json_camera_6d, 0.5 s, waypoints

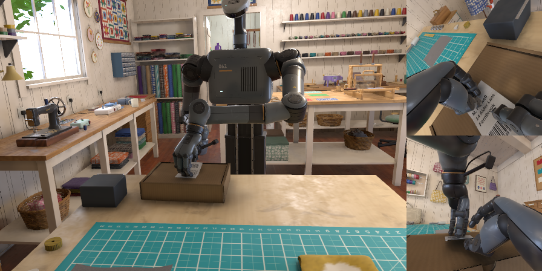R -57 98 1179, 6 62 -78, -62 -59 -52, 13, tips 17 25 124, 25 65 125, 6 44 75, -13 40 66. L -61 126 1108, 12 93 34, 55 -35 76, 3, tips 17 -37 124, 24 -55 124, 6 -57 124, -13 -57 121. Base. Camera 470, -4 -97 -24
{"right": {"position": [-0.057, 0.098, 1.179], "rotation": [0.786, -0.509, -0.350, -0.616, -0.592, -0.520], "gripper": 0.013, "thumb": [0.017, 0.025, 0.124], "index": [0.025, 0.065, 0.125], "middle": [0.006, 0.044, 0.075], "ring": [-0.013, 0.040, 0.066]}, "left": {"position": [-0.061, 0.126, 1.108], "rotation": [-0.825, -0.103, 0.556, 0.553, -0.349, 0.757], "gripper": 0.003, "thumb": [0.017, -0.037, 0.124], "index": [0.024, -0.055, 0.124], "middle": [0.006, -0.057, 0.124], "ring": [-0.013, -0.057, 0.121]}, "base": [0.000, 0.000, 0.000]}

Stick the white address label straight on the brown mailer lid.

{"right": {"position": [-0.057, 0.099, 1.178], "rotation": [0.786, -0.509, -0.351, -0.616, -0.591, -0.521], "gripper": 0.012, "thumb": [0.017, 0.025, 0.124], "index": [0.025, 0.065, 0.125], "middle": [0.006, 0.044, 0.074], "ring": [-0.013, 0.040, 0.066]}, "left": {"position": [-0.060, 0.131, 1.108], "rotation": [-0.826, -0.102, 0.555, 0.551, -0.354, 0.755], "gripper": 0.006, "thumb": [0.016, -0.037, 0.124], "index": [0.025, -0.062, 0.126], "middle": [0.006, -0.056, 0.124], "ring": [-0.014, -0.057, 0.121]}, "base": [0.000, 0.000, 0.000]}
